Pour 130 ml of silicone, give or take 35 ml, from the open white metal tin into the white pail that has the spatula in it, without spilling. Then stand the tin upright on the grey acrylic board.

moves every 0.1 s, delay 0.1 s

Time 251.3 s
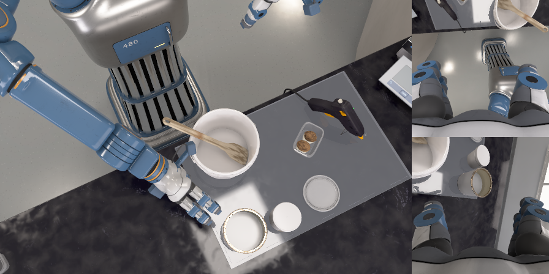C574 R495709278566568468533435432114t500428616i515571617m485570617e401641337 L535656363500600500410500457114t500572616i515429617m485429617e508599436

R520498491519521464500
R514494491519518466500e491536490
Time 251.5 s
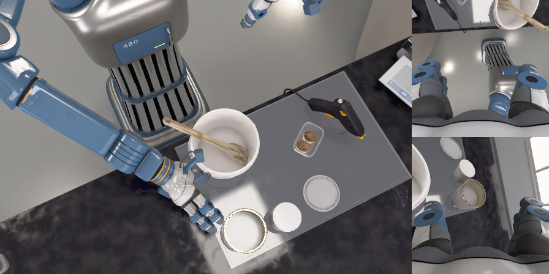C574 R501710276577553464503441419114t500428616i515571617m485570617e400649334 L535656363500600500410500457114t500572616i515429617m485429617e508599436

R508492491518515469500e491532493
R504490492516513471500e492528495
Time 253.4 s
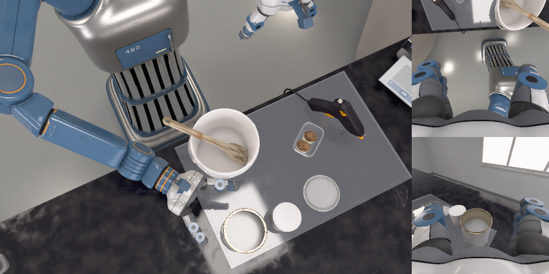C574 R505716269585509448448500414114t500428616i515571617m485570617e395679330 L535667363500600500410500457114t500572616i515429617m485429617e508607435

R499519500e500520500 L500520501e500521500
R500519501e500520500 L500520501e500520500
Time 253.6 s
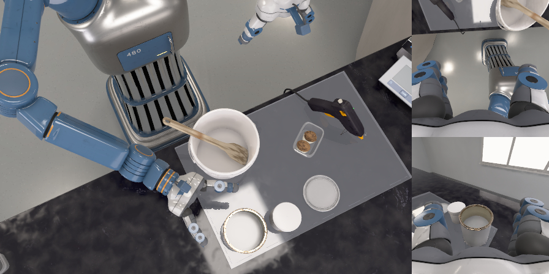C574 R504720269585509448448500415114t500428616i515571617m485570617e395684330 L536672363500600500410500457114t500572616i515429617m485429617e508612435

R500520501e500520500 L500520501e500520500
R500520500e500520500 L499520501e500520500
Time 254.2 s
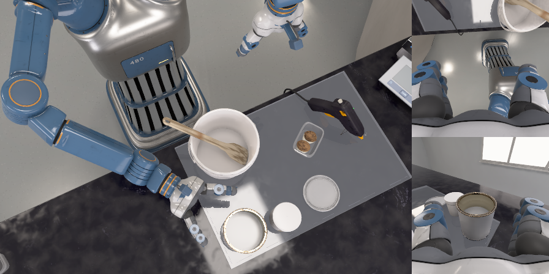C574 R504734269585509448448500415114t500428616i515571617m485570617e395698330 L535685363500600500410500457114t500572616i515429617m485429617e508625435

R500519501e500520500 L500519500e500520500
R499518500e499519500 L500518500e500520500
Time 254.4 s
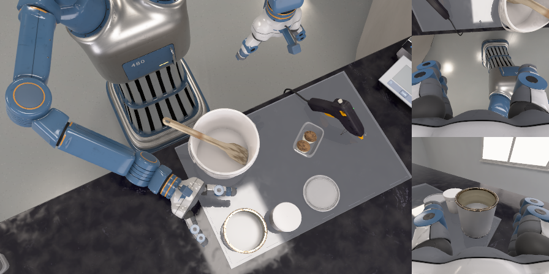C574 R505738269585509448448500415114t500428616i515571617m485570617e395702330 L536689363500600500410500457114t500572616i515429617m485429617e508630436

R499515500e499516500 L499515501e500520500
R500508500e500510500 L499509501e499515501
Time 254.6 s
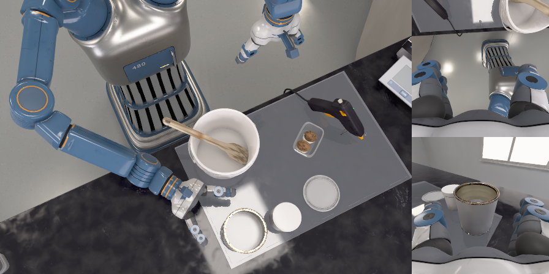C574 R504742269585509448448500415114t500428616i515571617m485570617e395706330 L535693363500600500410500457114t500572616i515429617m485429617e508634435

hold
hold
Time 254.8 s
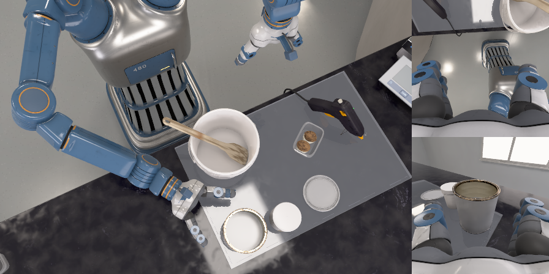C574 R504743269585509448448500415114t500428616i515571617m485570617e395709330 L535695363500600500410500457114t500572616i515429617m485429617e508638436

hold
hold
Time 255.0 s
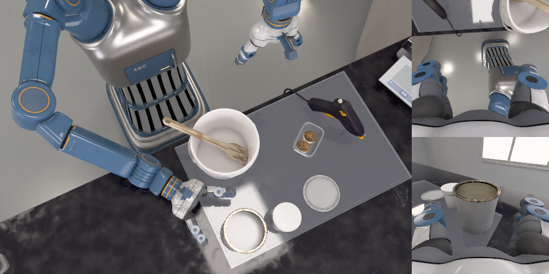C574 R505743269585509448448500415114t500428616i515571617m485570617e395708330 L535694363500600500410500457114t500572616i515429617m485429617e508638436

hold
R506506499
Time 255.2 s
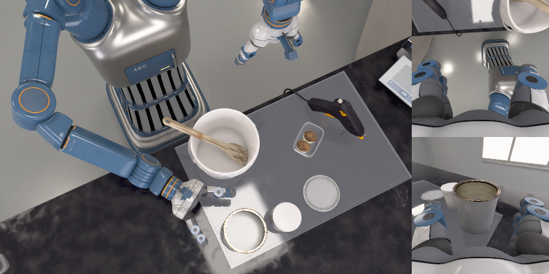C574 R504743269585509448448500415114t500428616i515571617m485570617e395709330 L535695363500600500410500457114t500572616i515429617m485429617e508638436

R514511497
R521515494
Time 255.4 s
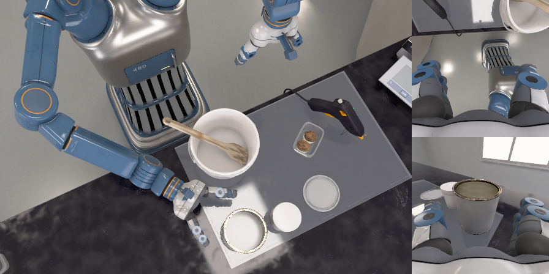C574 R506745269585509448448500414114t500428616i515571617m485570617e396710330 L535695363500600500410500457114t500572616i515429617m485429617e508638436

R526516491
R526515489
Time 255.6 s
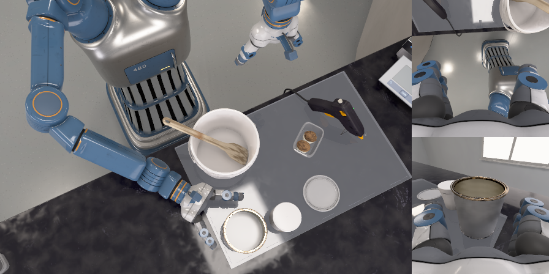C574 R511748267585509448448500414114t500428616i515571617m485570617e400714330 L535695363500600500410500457114t500572616i515429617m485429617e508638436

R523512489
R516508491
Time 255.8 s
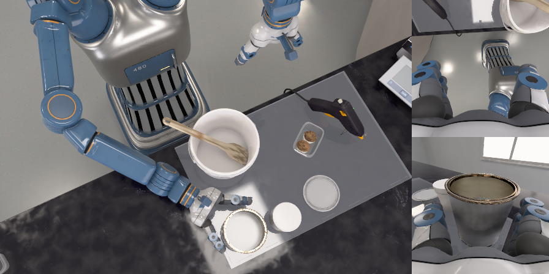C574 R517751264585509448448500414114t500428616i515571617m485570617e407720331 L535695363500600500410500457114t500572616i515429617m485429617e508638436

R510505494
R504502497
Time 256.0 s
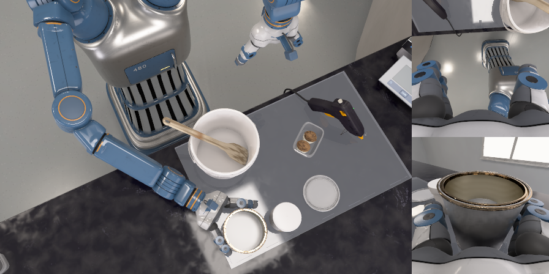C574 R520753263585509448448500414114t500428616i515571617m485570617e412725333 L535695363500600500410500457114t500572616i515429617m485429617e508638436

R501500499
hold
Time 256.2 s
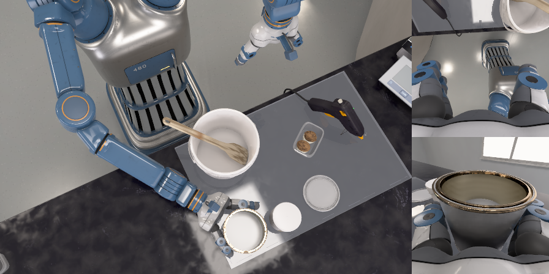C574 R521754262585509448448500415114t500428616i515571617m485570617e414727333 L535695363500600500410500457114t500572616i515429617m485429617e508638436

hold
Rt500501500i500497500m500497500
Rt500505500i500495500m500495500
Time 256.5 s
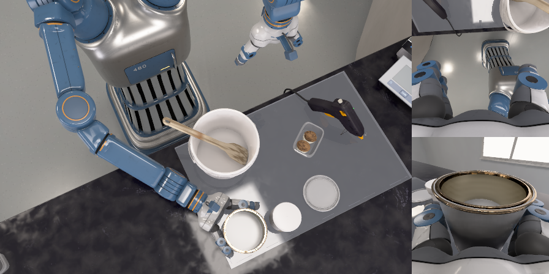C574 R521753262585509448448500415114t500428616i515570617m485570617e414727333 L535695363500600500410500457114t500572616i515429617m485429617e508638436

Ri500495500
Rt500504500i500496500m500496500
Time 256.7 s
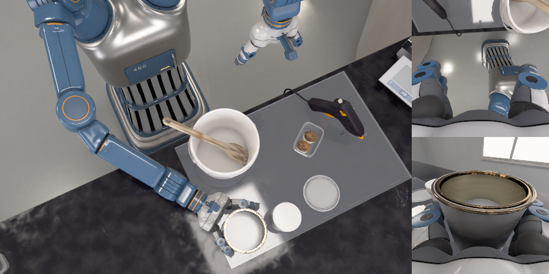C574 R521753262585509448448500415111t500432616i515566618m485566618e414727333 L535695363500600500410500457114t500572616i515429617m485429617e508638436

Rt500504500i500499500m500496500
Rt500504500i500501500m500496500
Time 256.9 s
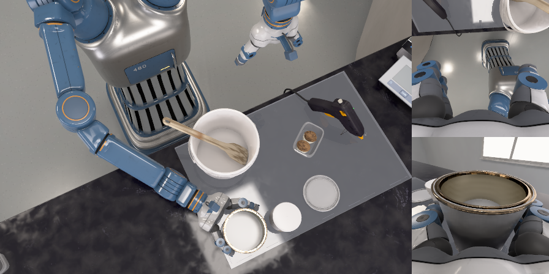C574 R521753262585509448448500415109t500433616i515565618m485565618e414727333 L535695363500600500410500457114t500572616i515429617m485429617e508638436

Rt500504500m500501500
Rt500502500i500499500m500501500
Rt500508502i500492502m500492502
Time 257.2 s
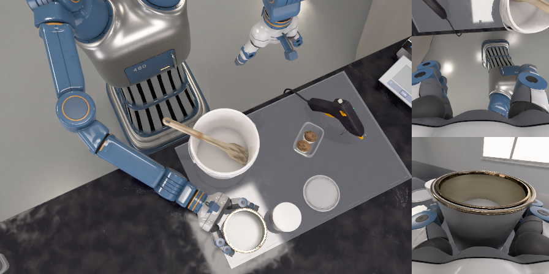C574 R521753262585509448448500415106t500436616i515566617m485564617e414727333 L535695363500600500410500457114t500572616i515429617m485429617e508638436

Rt500518503i500483503m500482503
R499498500t500526502i500477503m500475502
R497493502498499501500
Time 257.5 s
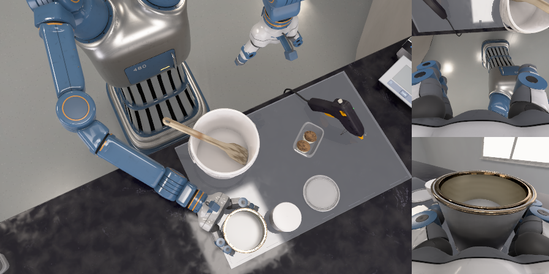C574 R521753262585509448448500415103t500438617i515564618m485563618e414727333 L535695363500600500410500457114t500572616i515429617m485429617e508638436

R495484503496498501500t500526500i500478502
R491471506493497502500t500526501
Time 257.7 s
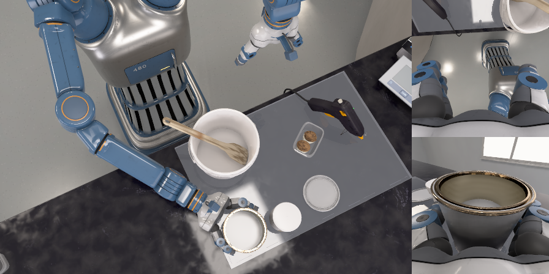C574 R521753262585509449449499414101t500438617i514563618m484562618e413726333 L536695363500600500410500457114t500572616i515429617m485429617e508638436

R487461509489496504500i502479502m502477502
R485458513487494505500
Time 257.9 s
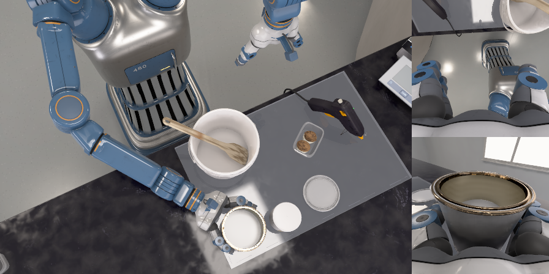C574 R519748263586508450451494413101t500438617i514563618m483562618e410722332 L535695363500600500410500457114t500572616i515429617m485429617e508638436

R484459516486493505500
R484463519485493505500
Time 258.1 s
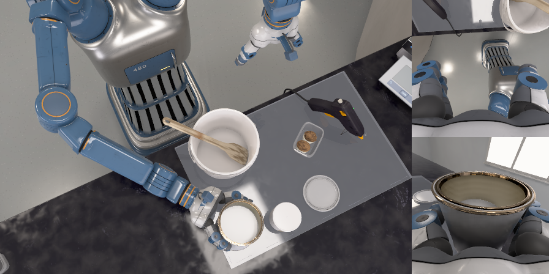C574 R516739266588507453455483412101t500438617i514563618m483562618e404714330 L535695363500600500410500457114t500572616i515429617m485429617e508638436

R486467521484493506500
R487472523485493506500
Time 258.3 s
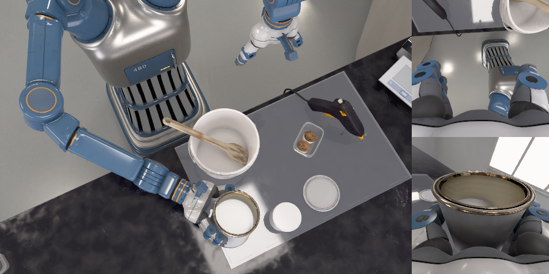C574 R512731269590505457460472413101t500438617i514563618m483562618e398707330 L535695363500600500410500457114t500572616i515429617m485429617e508638436

R487477524485493505500
R488481525485493505500
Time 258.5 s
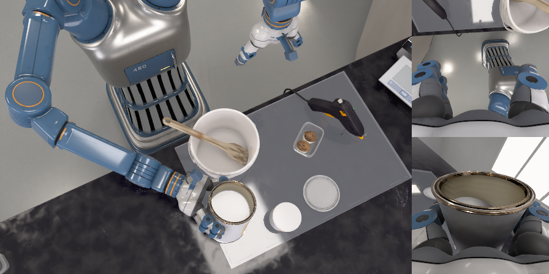C574 R509725274592505461466460415101t500438617i514563618m483562618e394701331 L535695363500600500410500457114t500572616i515429617m485429617e508638436

R488484525484493506500
R489488526485493505500
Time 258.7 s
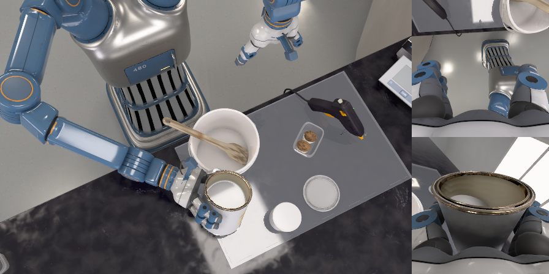C574 R507722279594505465472450418101t500438617i514563618m483562618e389697332 L535695363500600500410500457114t500572616i515429617m485429617e508638436

R490491526486493505500 L500499501
R492493521489495504500i503479502m503477502
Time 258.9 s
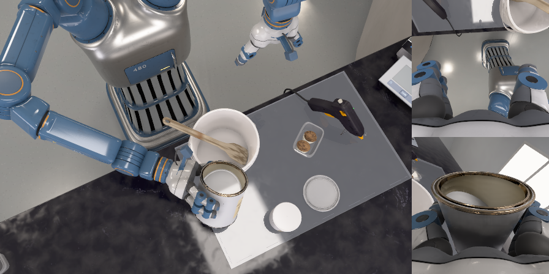C574 R504719285595505469479440423101t500438617i514563618m483562618e386693333 L535695363500600500410500457114t500572616i515429617m485429617e508638436

R495495515492496503500
R498497509
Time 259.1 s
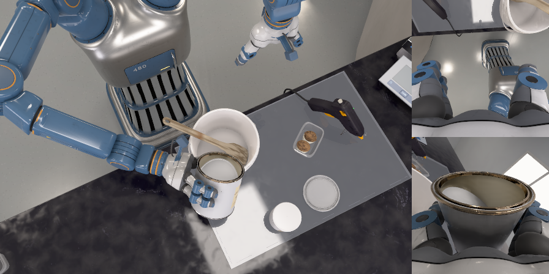C574 R502718289596506473484433428101t500438617i514563618m484562618e383689334 L535695363500600500410500457114t500572616i515429617m485429617e508638435

R499498503498499500500t500527501i501478502m501478502
hold
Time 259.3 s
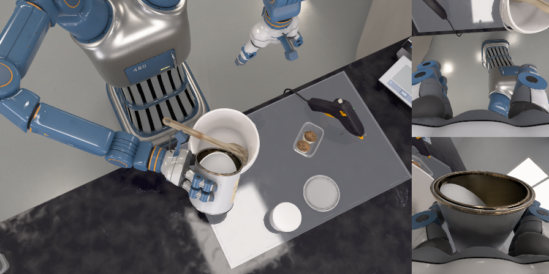C574 R502718291596507475486430430101t500438617i515562618m484562618e382688335 L536695363500600500410500457114t500572616i515429617m485429617e508638435

hold
R500498501
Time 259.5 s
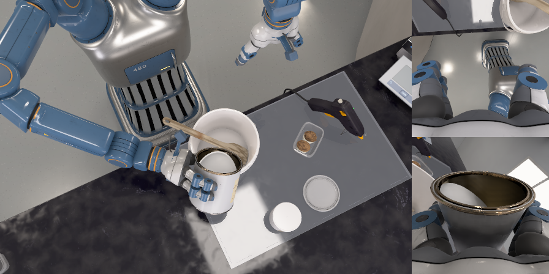C574 R501718291597506475486430430101t500438617i514562618m484562618e382688335 L536695363500600500410500457114t500572616i515429617m485429617e508638435

hold
R500497501498500500500
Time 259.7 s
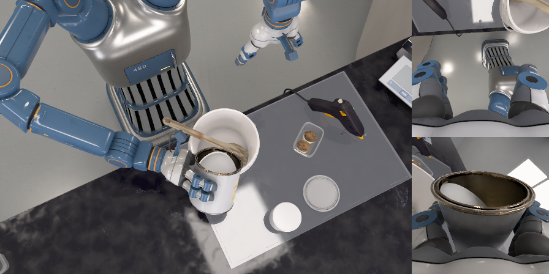C574 R502718291597506475486430430101t500438617i514562618m484562618e382688335 L535695363500600500410500457114t500572616i515429617m485429617e508638436

R499497501496500500500
R499496501493500501500
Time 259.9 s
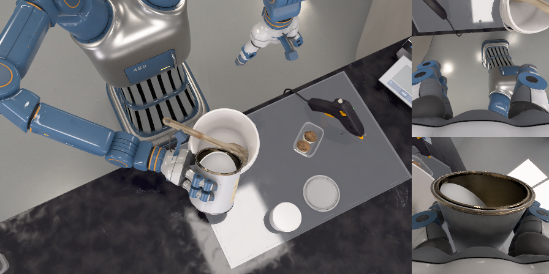C574 R502718291597506475486429431101t500438617i514562618m484562618e382688335 L536695363500600500410500457114t500572616i515429617m485429617e508638436

R500495501491500502500
R500495502490500502500
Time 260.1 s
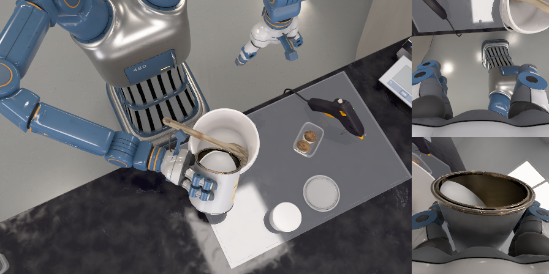C574 R501718291596506474487426434101t500438617i514562618m484562618e382688335 L535695363500600500410500457114t500572616i515429617m485429617e508638436

R500496502490500502500
R500497502489500502500
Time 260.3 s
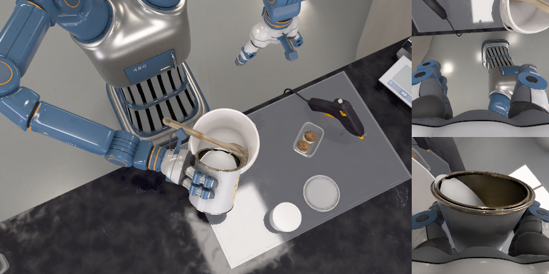C574 R502717292596506474488421440101t500438617i514562618m484562618e383686335 L536695363500600500410500457114t500572616i515429617m485429617e508638435

R500496502489500502500
R500496502491500501500
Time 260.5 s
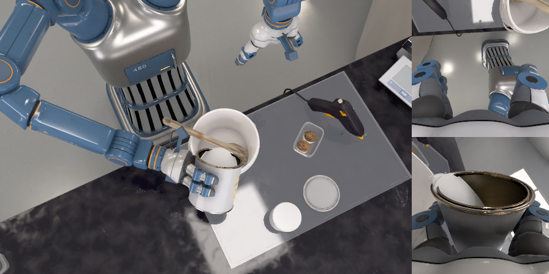C574 R502716292596505474490416446101t500438617i514562618m484562618e383685335 L535695363500600500410500457114t500572616i515429617m485429617e508638436

R500496502493500501500
R500497502495500501500
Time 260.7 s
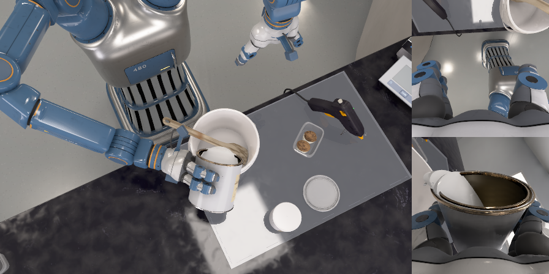C574 R502716292596504473491413452101t500438617i514562618m484562618e384684336 L536695363500600500410500457114t500572616i515429617m485429617e508638435

R499497502496500500500
R499498502497500500500
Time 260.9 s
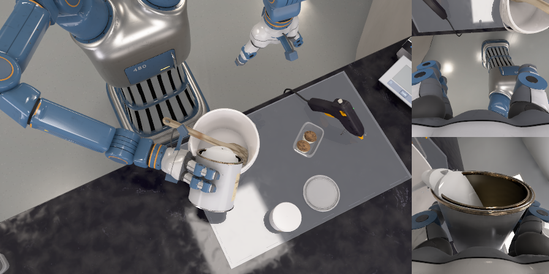C574 R502716292596504473491411455101t500438617i514562618m484562618e384683336 L535695363500600500410500457114t500572616i515429617m485429617e508638435

R500498501497500501500
hold
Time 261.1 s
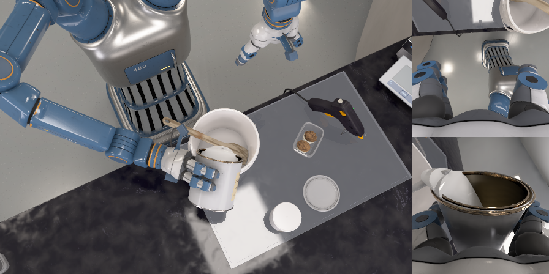C574 R502715292596504473491410457101t500438617i514562618m484562618e384683336 L536695363500600500410500457114t500572616i515429617m485429617e508638436

R500498501498500500500
hold
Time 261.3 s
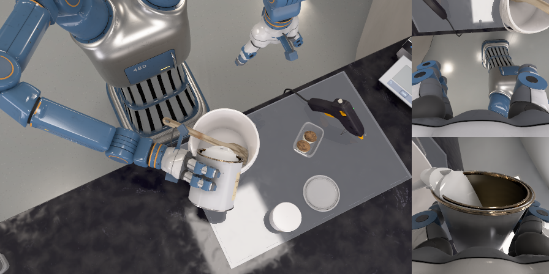C574 R502715292596504473492409459101t500438617i514562618m484562618e384683336 L535695363500600500410500457114t500572616i515429617m485429617e508638435

R499498501498500500500
hold
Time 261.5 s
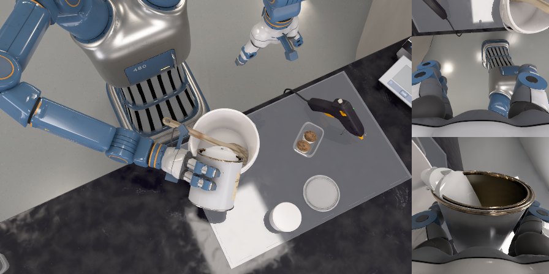C574 R502715292596504473492409460101t500438617i514562618m484562618e384683336 L536695363500600500410500457114t500572616i515429617m485429617e508638436

R500497502498500500500
hold
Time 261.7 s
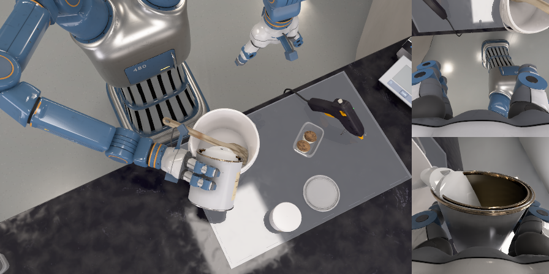C574 R502715292596504473492408461101t500438617i514562618m484562618e384683336 L535695363500600500410500457114t500572616i515429617m485429617e508638436

R500498501498500500500
hold
